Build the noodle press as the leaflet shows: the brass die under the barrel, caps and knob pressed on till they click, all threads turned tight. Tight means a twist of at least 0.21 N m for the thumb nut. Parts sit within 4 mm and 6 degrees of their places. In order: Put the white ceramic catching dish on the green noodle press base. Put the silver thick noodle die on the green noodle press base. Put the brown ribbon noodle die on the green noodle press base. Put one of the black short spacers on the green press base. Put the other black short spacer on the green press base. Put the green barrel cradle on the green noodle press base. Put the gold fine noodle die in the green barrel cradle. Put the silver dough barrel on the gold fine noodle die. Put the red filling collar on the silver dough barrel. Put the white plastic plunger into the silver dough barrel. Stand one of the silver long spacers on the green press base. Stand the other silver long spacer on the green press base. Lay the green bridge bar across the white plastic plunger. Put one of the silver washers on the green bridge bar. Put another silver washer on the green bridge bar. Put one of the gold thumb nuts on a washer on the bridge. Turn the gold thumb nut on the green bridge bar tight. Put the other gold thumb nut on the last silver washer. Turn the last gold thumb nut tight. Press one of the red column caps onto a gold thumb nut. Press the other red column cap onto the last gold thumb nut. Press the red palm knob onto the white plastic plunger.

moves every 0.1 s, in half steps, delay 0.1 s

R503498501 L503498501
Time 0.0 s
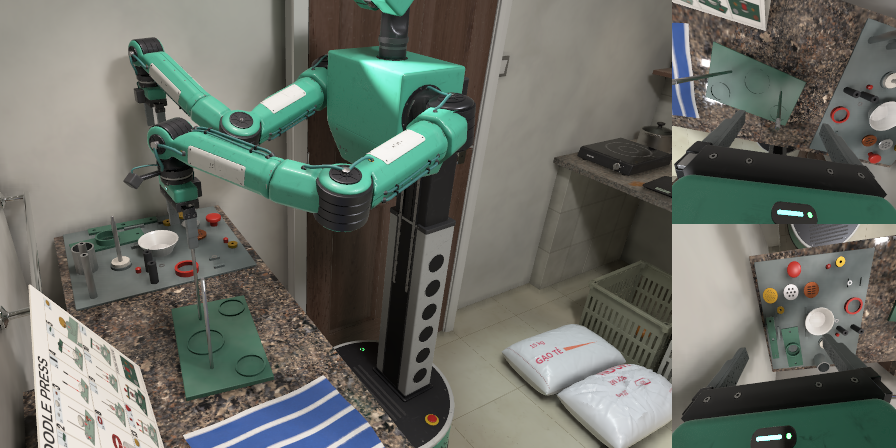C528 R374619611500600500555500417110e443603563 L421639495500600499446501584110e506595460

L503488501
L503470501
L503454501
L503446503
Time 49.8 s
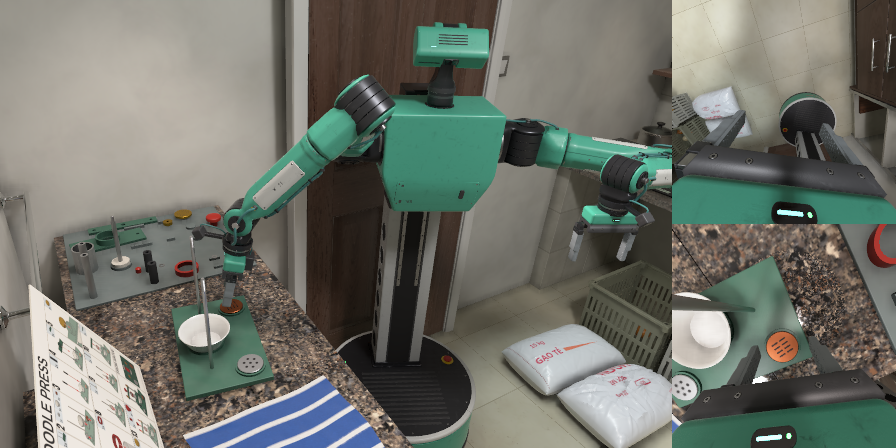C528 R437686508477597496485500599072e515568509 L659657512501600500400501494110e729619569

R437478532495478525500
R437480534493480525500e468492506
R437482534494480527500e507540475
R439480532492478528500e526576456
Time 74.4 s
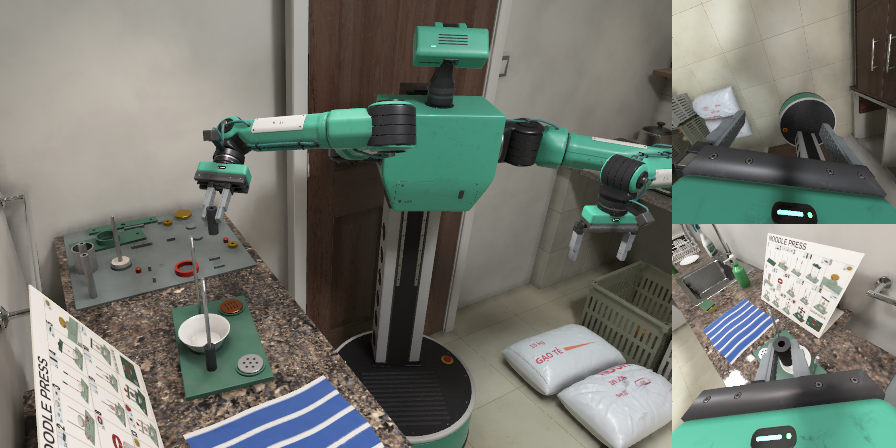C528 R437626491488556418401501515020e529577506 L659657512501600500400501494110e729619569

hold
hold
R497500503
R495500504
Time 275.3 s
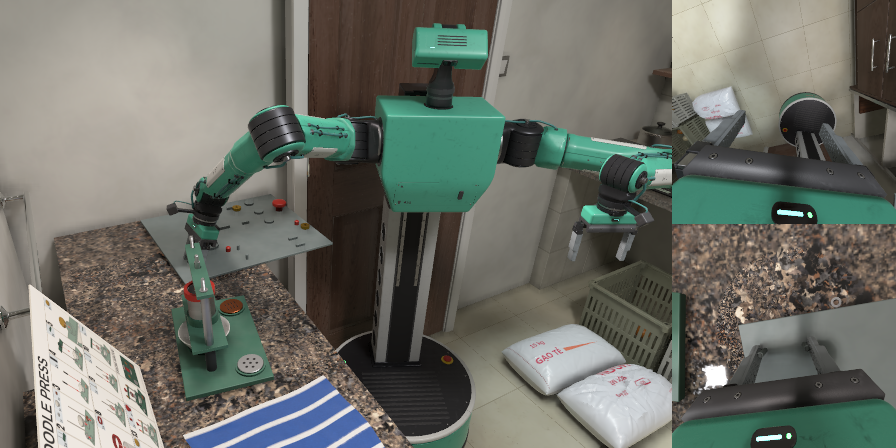C528 R406694550471594479443500582068e471584511 L659656512501600500400501494110e729620569

R507512510
R505510509
hold
R502504508
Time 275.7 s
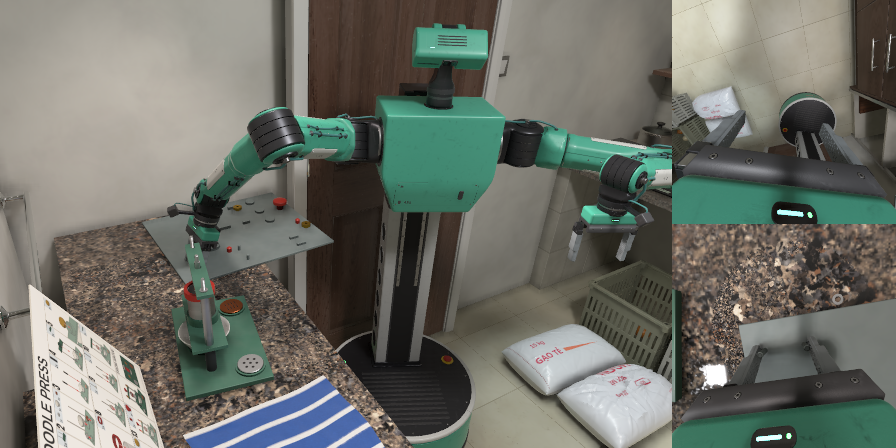C528 R406696551472594480443501582068e470585511 L659657512501600500400501494110e729620569

hold
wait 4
R499502504
R498502501
R494502495
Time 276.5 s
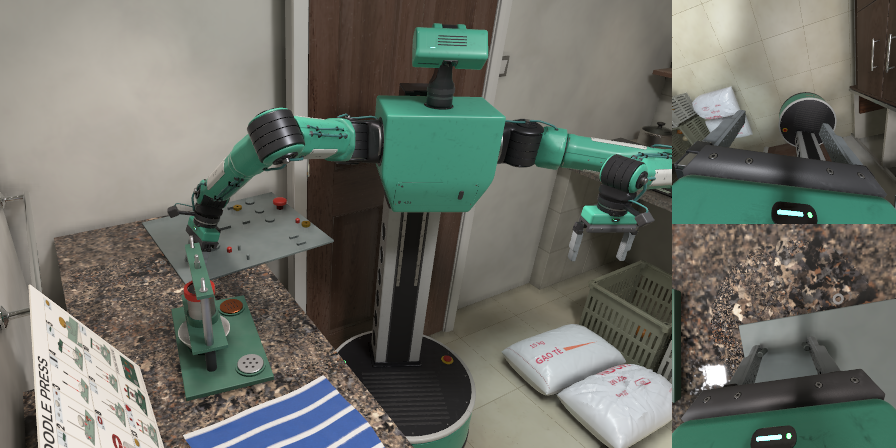C528 R406696551472594480443501582068e470585511 L659657512501600500400501494110e729620569

R488502489
R481502481
R480502477
R481502474
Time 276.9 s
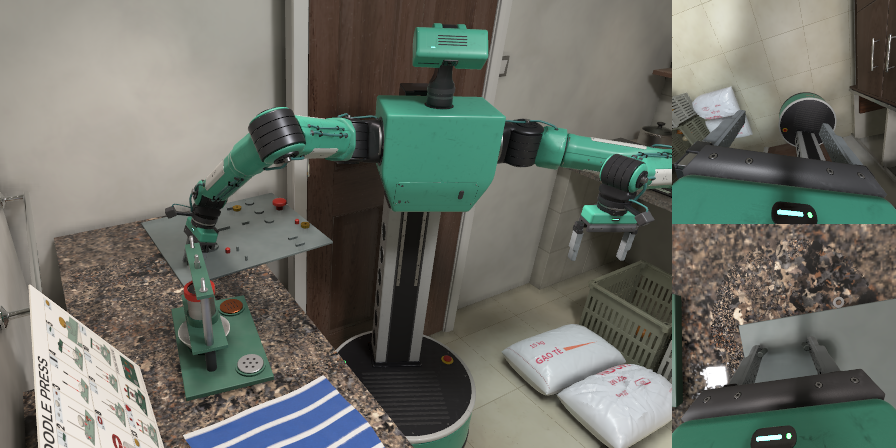C528 R405696549472594480444501583068e470585511 L659656512501600500400501494110e729620569

R479502473
R479502473e502498499
R480502475
R480502475
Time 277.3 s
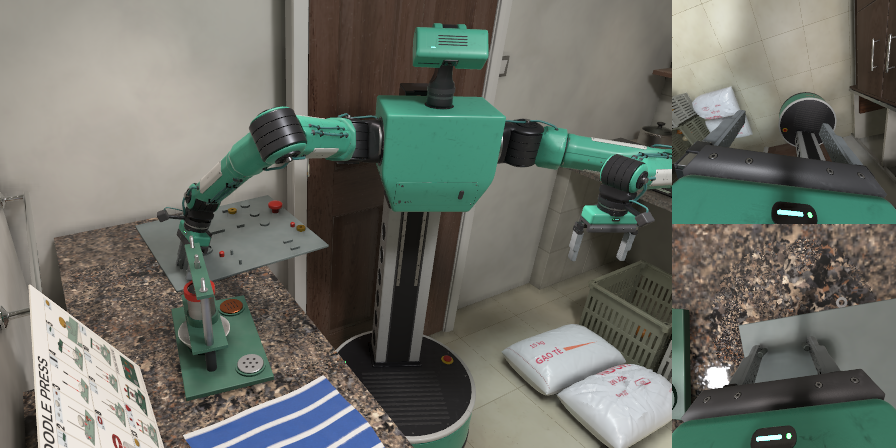C528 R401696544472594481444500583068e471585511 L659656512501600500400501494110e729620569

R477502474
R476502472
R479502473
R480502475
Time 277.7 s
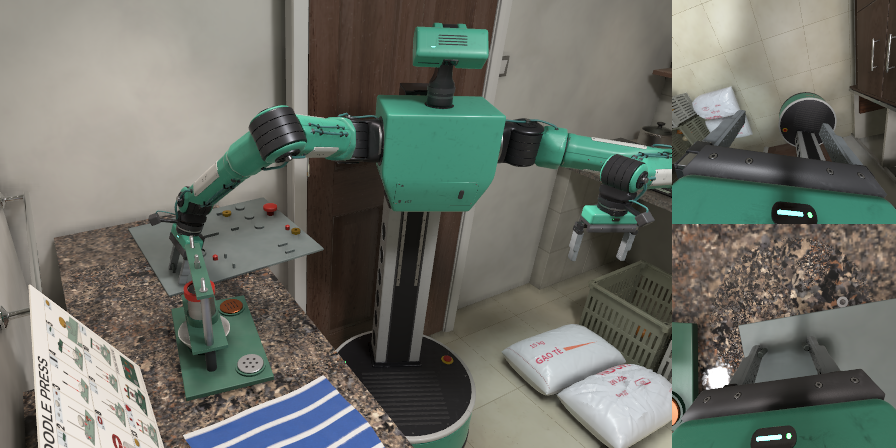C528 R397696539472594481444500583068e471585511 L659657512501600500400501494110e729620569

R480502477
R483502480
R484502482
R487502485
